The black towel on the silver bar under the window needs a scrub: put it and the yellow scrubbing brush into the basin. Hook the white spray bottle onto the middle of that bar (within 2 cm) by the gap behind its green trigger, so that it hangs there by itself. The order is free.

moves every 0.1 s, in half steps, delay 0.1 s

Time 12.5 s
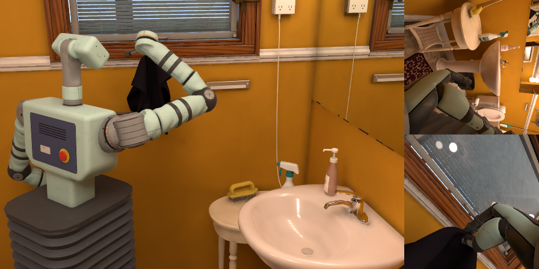C520 R447574703503576565495435576002t512530603i518544606m507546605e501604639 L414718674555459427424439477080t513510603i518411604m503410605e312688674

hold
hold
hold
hold
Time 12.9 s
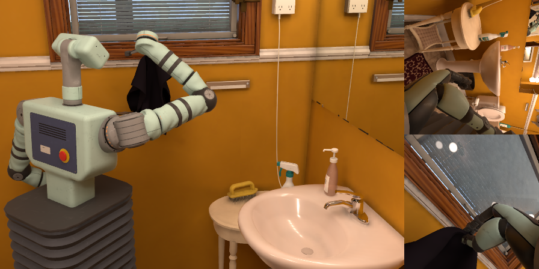C520 R447574703503576565495435576002t512530603i518544606m507546605e501604639 L414718674555459427424439477080t513510603i518411604m503410605e312688674

hold
hold
hold
hold
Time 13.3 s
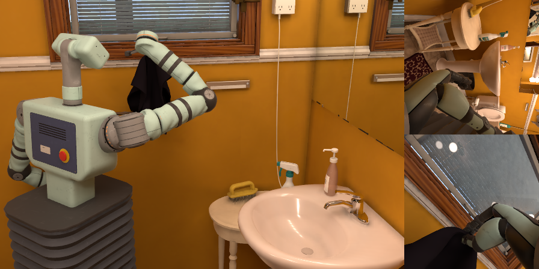C520 R447574703503576565495435576002t512530603i518544606m507546605e501604639 L414718674555459427424439477080t513510603i518411604m503410605e312688674

hold
hold
hold
hold
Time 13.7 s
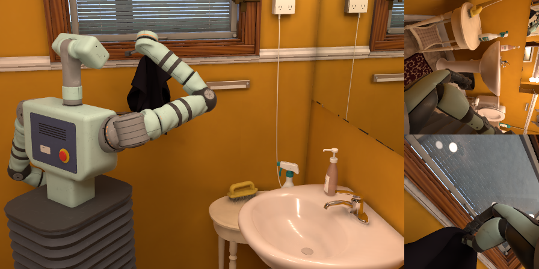C520 R447574703503576565495435576002t512530603i518544606m507546605e501604639 L414718674555459427424439477080t513510603i518411604m503410605e312688674

hold
hold
hold
hold
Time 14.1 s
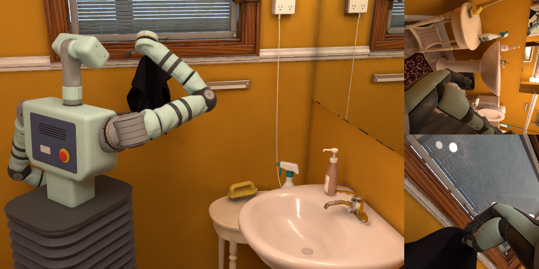C520 R447574703503576565495435576002t512530603i518544606m507546605e501604639 L414718674555459427424439477080t513510603i518411604m503410605e312688674

hold
hold
hold
hold
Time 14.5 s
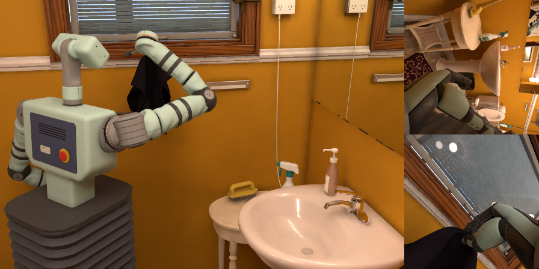C520 R447574703503576565495435576002t512530603i518544606m507546605e501604639 L414718674555459427424439477080t513510603i518411604m503410605e312688674

hold
hold
hold
hold
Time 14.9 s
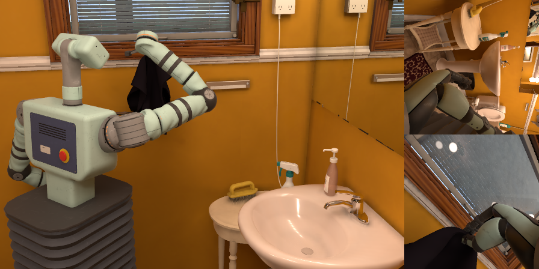C520 R447574703503576565495435576002t512530603i518544606m507546605e501604639 L414718674555459427424439477080t513510603i518411604m503410605e312688674

hold
hold
hold
hold
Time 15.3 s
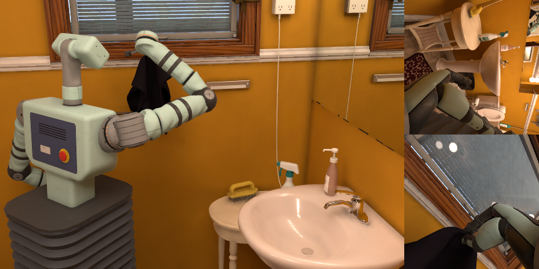C520 R447574703503576565495435576002t512530603i518544606m507546605e501604639 L414718674555459427424439477080t513510603i518411604m503410605e312688674

hold
hold
hold
hold
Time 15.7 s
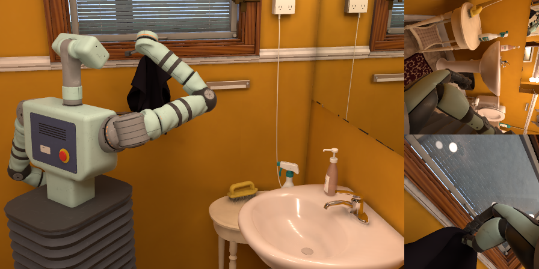C520 R447574703503576565495435576002t512530603i518544606m507546605e501604639 L414718674555459427424439477080t513510603i518411604m503410605e312688674

E495496
E474483
E442463
E412443
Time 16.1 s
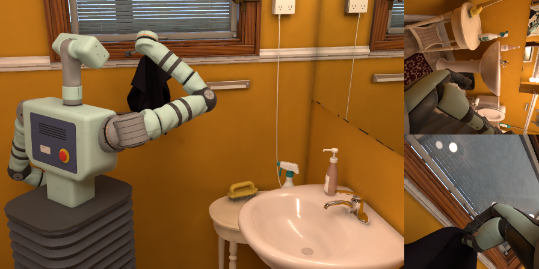C520 R447574703503576565495435576002t512530603i518544606m507546605e501604639 L414718674555459427424439477080t513510603i518411604m503410605e312688674

E395433
E398434
E421449
hold
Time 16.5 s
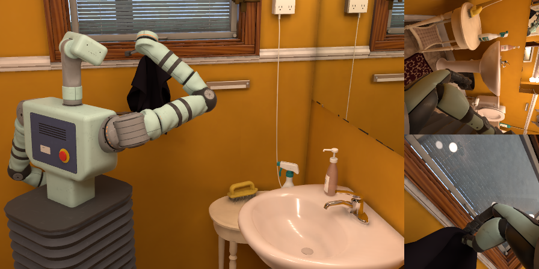C520 R447574703503576565495435576002t512530603i518544606m507546605e501604639 L414718674555459427424439477080t513510603i518411604m503410605e312688674

hold
hold
hold
hold
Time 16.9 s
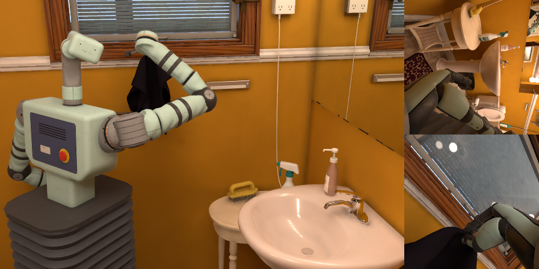C520 R447574703503576565495435576002t512530603i518544606m507546605e501604639 L414718674555459427424439477080t513510603i518411604m503410605e312688674

hold
hold
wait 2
R519502490500508500500
R542508479501516503500
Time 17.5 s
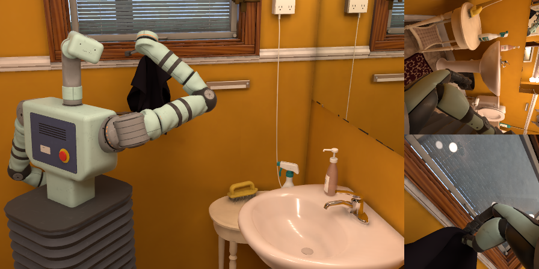C520 R447574703503576565495435576002t512530603i518544606m507546605e501604639 L414718674555459427424439477080t513510603i518411604m503410605e312688674

R567514469501526503500
R586520463501532503500
R594522460501536503500e537516439
R595524460500538504500e533518440
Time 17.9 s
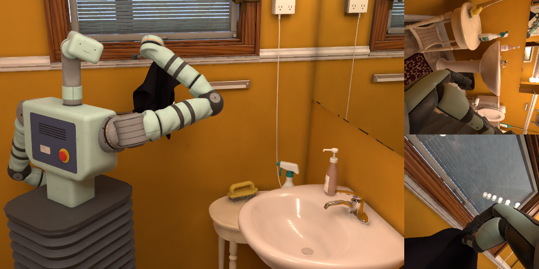C520 R461578698514575565510434575002t512530603i518544606m507546605e508606629 L414718674555459427424439477080t513510603i518411604m503410605e312688674

R595522462500538504500
R594522464499538502500
R593522462499538502500
R594522460501538503500e518518439
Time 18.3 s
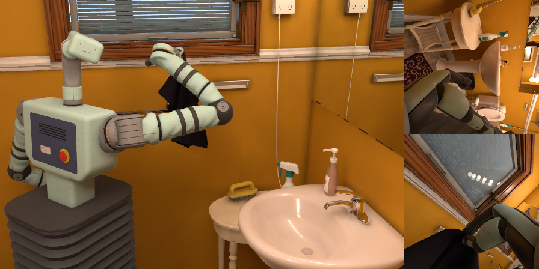C520 R483584689529575559532434568002t511530603i518544606m507546605e514609615 L414718674555459427424439477080t513510603i518411604m503410605e312688674

R592522457501538503500e513516441
R591522455500538504500e512514438
R590522452501540503500
R587522449499538502500
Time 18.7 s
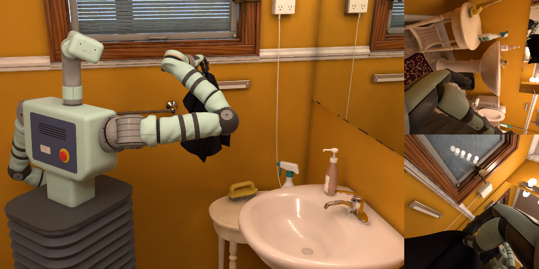C520 R504589680542576550551435556002t510530603i518544606m507546605e518612601 L414718674555460427424439477080t513510603i518411604m503410605e312687674

R586520446499534502500
R585520442499530504500
R585520437497522503500e493512425
R582520434497516501500e488516421
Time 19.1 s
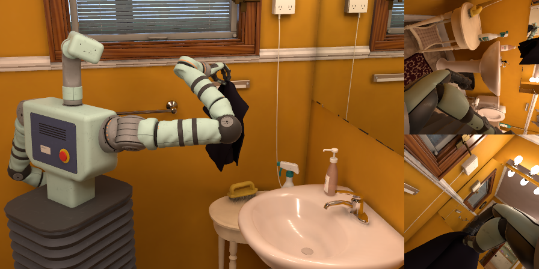C520 R524595668551577538565436541002t510530603i518543606m507546605e518614586 L414718674555460427424439477080t513510603i518411604m503410605e312688674

R579520431497514501500
R575520429496512500500
R573518429496512500500e479522435
R569518427495514502500e484540451
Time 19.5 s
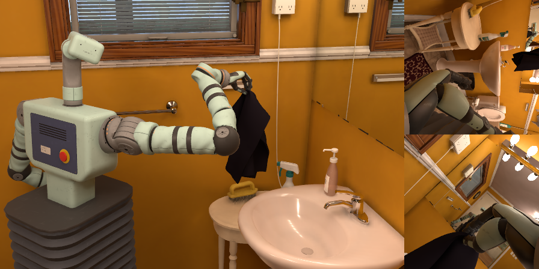C520 R542600653553579531570438535002t509530603i518543606m507546605e515617567 L414718673555460427424439477080t513510603i518411604m503410605e312688674

R571520424495514502500e485552465
R569522421496514500500
R569520421497514501500
R568518420497514501500
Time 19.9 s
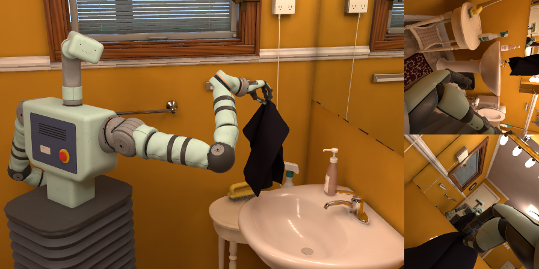C520 R558605637555580524574440531002t509530603i518543606m507546605e511628559 L414718673555460427424439477080t513510603i518411604m503410605e312688674

R568518420495512502500
R567520422495512502500
R566528424496514500500
R563538427496514500500
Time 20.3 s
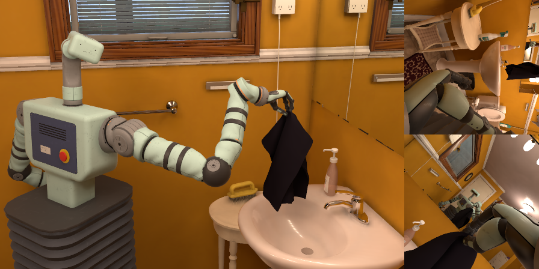C520 R574610619555582517578443526001t509530603i518543606m507546605e508636555 L414718673555460427424439477080t513510603i518411604m503410605e312688674

R556550433494512504500
R552564440493512506500
R541578451495508509500
R531590462494502511500
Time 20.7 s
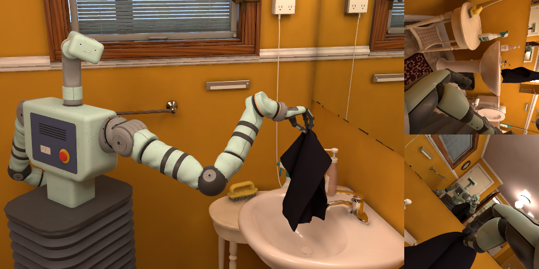C520 R587622604553584509582446521001t509530603i518542605m507546605e504642552 L414718673555460427424439477080t513510603i518411604m503410605e312688674

R521596472491502512500
R516598480491502512500
R512600485493500512500
R509596486494500511500
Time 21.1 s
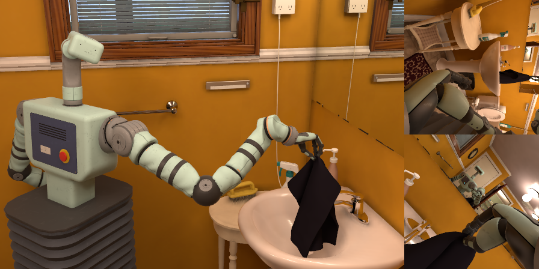C520 R593644597546589504586455522001t509530603i518542605m507546605e501650551 L414718673555460427424439477080t513510603i518411604m503410605e312688674

R507576488495500509500
R503552491496500505500
R500526496
R496504499499502502500
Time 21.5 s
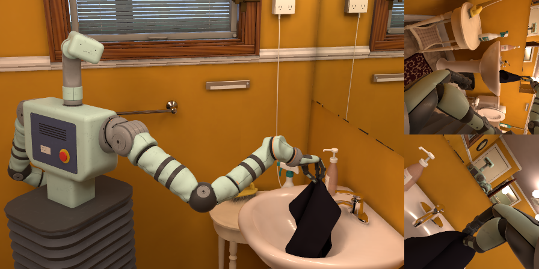C520 R595662594540592500589461524001t509530603i518542605m507546605e498655551 L414718673555460427424439477080t513510603i518411604m503410605e312688674

hold
R497494501500500500500
R498494499
hold
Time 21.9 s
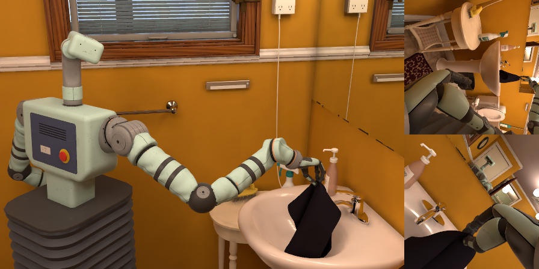C520 R595663594539592500590462523001t509530603i518542605m507546605e498655552 L414718673555460427424439477080t513510603i518411604m503410605e312688674

hold
hold
hold
hold
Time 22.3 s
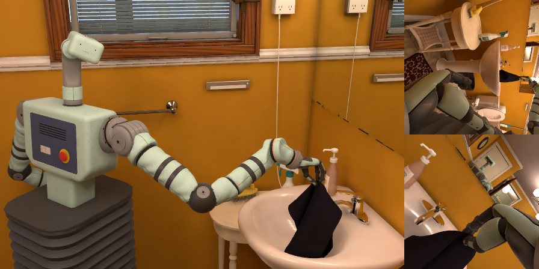C520 R595663594539592500590462523001t509530603i518542605m507546605e498655552 L414718673555460427424439477080t513510603i518411604m503410605e312688674

hold
hold
hold
hold
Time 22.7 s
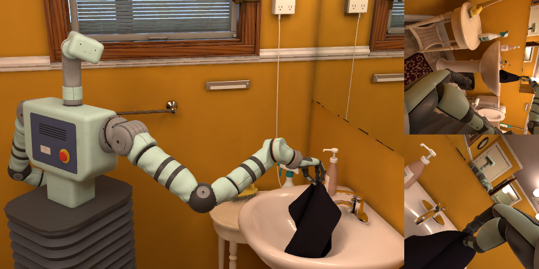C520 R595663594539592500590462523001t509530603i518542605m507546605e498655552 L414718673555460427424439477080t513510603i518411604m503410605e312688674

hold
hold
hold
hold
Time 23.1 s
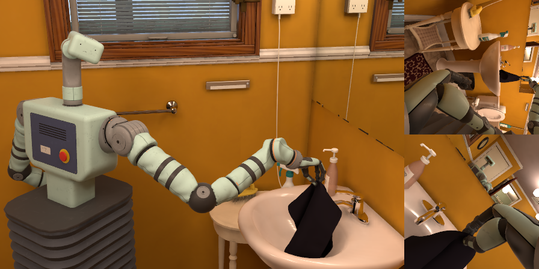C520 R595663594539592500590462523001t509530603i518542605m507546605e498655552 L414718673555460427424439477080t513510603i518411604m503410605e312688674

hold
hold
hold
hold
hold
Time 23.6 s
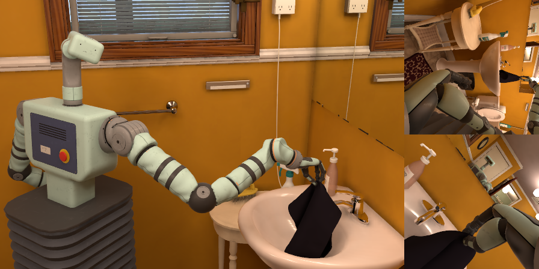C520 R595663594539592500590462523001t509530603i518542605m507546605e498655552 L414718673555460427424439477080t513510603i518411604m503410605e312688674

hold
hold
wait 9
R496498499 L498500499
R498506499e501508498 L498508499e503512499
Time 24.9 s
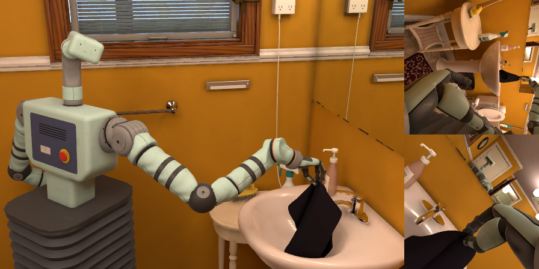C520 R595663594539592500590462523001t509530603i518542605m507546605e498655552 L414718673555460427424439477080t513510603i518411604m503410605e312688674

R497518501e502520501 L498520499e503524499
R497530501e502534501 L498530499e501536498
R497536501e502540501 L498538499e501542496
R497544501e499546502 L498546499e504546495
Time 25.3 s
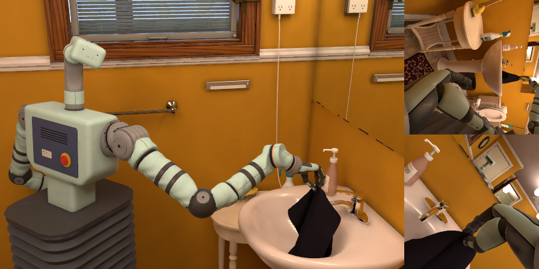C520 R595669594539592500590462523001t509530603i518542605m507546605e498660552 L414724673555460427424439477080t513510603i518411604m503410605e312692674

R497546501498500499500e499546502 L498546499498500499500e506546496
R498544499e502544501 L496544499e503544499
R498538499e502542501 L496540499e499542502
R496534499e502540501 L497536501e499542504
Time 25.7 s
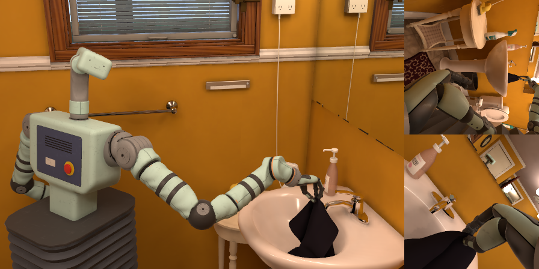C520 R596680594539592499590462524001t509530603i518542605m507546605e498670552 L414734673555459427424439478080t513510603i518411604m503410605e313702673

R496534499e502540501 L497536501e499542502
R498536499e502542501 L498540499e499542502
R498536499499500502500e504540501 L498538499500500500500e499542504
R498538499e502540501 L498536499e499542504
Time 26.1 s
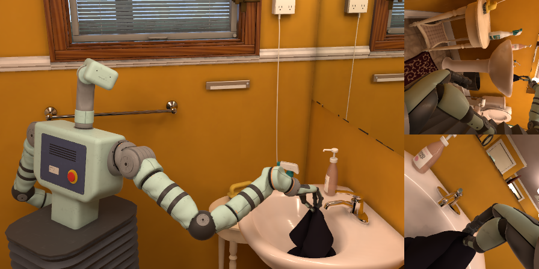C520 R596689594539592499590463524001t509530603i518542605m507546605e498679552 L414744673555459427424438478080t513510603i518411604m503410605e313711673

R497536501e502540501 L498536499e499542502
R496534500e500542500 L498538499e499542502
R496532499e500540500 L498536499e498542506
R498534499e502540501 L498534499e498542506
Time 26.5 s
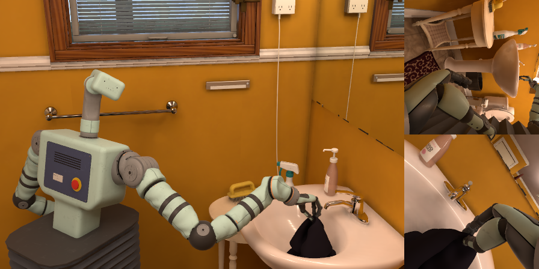C520 R595698594538592499590463524001t509530603i518542605m507546605e499688552 L414752673555459427425438478080t513510603i518411604m503410605e312720674

R498534499e502540501 L498536499e498542506
R498536499e500540500 L498538499e498542506
R498536499e500542500 L497538501e498542506
R498532499e500540500 L497534501e498542506
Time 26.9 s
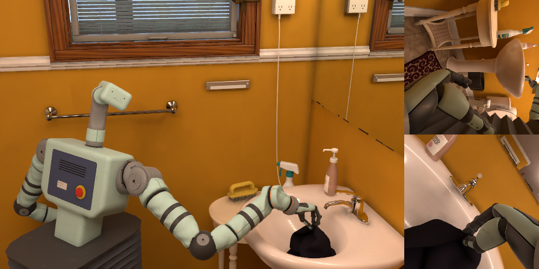C520 R596706594538592499590463524001t509530603i518542605m507546605e499697552 L414760673555459427425438478080t513510603i518411604m503410605e311729675

R496532499e501540498 L498534499e498542506
R496530499501500498500e501538498 L498532499e497542508
R496524499e501536498 L500526500e494540511
R496514499e503526499 L500516500501500498500e494532511
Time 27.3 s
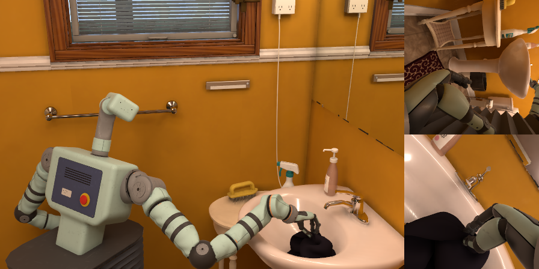C520 R595714594539592499590463524001t509530603i518542605m507546605e499705551 L414769673555459427425438478080t513510603i518411604m503410605e310739676

R498502499503500499500e503512499 Le497518508
R497494497
hold
L498500499
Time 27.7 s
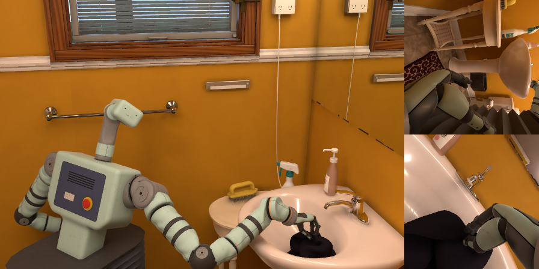C520 R595715594539592500589462523001t509530603i518542605m507546605e499709551 L414770673554459427424439477080t513510603i518411604m503410605e309743678

hold
Rt509534482
Rt507529486i498481490m497491495
Rt505506498i499503499m497507500
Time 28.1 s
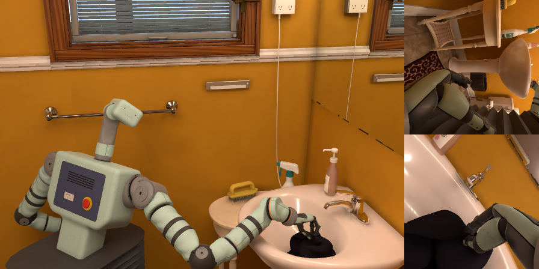C520 R595715594539592500590462523002t509530604i518542605m507546605e499709551 L414770673554459427424439478080t513510603i518411604m503410605e309743678

Rt504481502i500522502m498524501
Rt505473501i500531500m499528500
Rt504469500i500531498m499523499
Rt501484499i500516498m500511499
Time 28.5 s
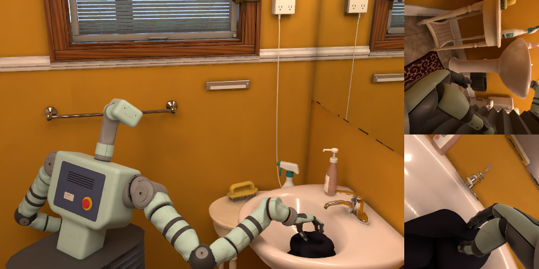C520 R595716594539592500590462523043t512512605i518566607m504570606e499709551 L414770673554459427424439478080t513510603i518411604m503410605e309743678

Rt500495499i500505499m500503500
hold
Rt500501500
hold
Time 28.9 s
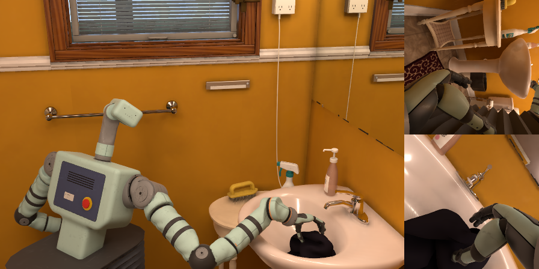C520 R595716594539592500590462523061t513502604i518576605m504576605e499709551 L414770673554459427424439478080t513510603i518411604m503410605e309743678

R497484508
R496464518
R493440531498498499500
R490416545
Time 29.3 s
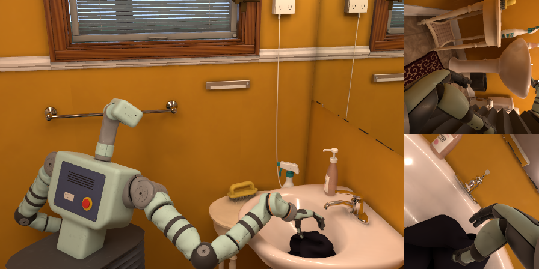C520 R595711597539592500590462523061t513502604i518576605m504576605e500707551 L414770673555459427424439478080t513510603i518411604m503410605e309743678

R485410558500496500500
R479414569501496498500
R473432580500490494500
R465452589501478485500
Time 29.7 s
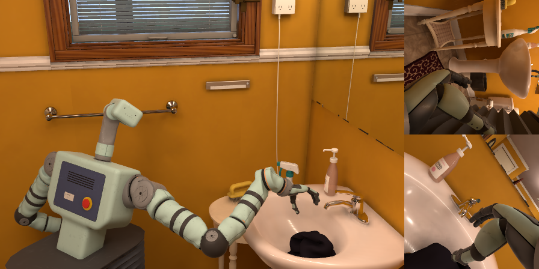C520 R591693610541591501588461526061t513503604i518576605m504576605e507696554 L414770673554459427424439478080t513510603i518411604m503410605e309743678

R457470595501472481500
R453482598502472482500
R453490600502472482500
R453492600502472482500
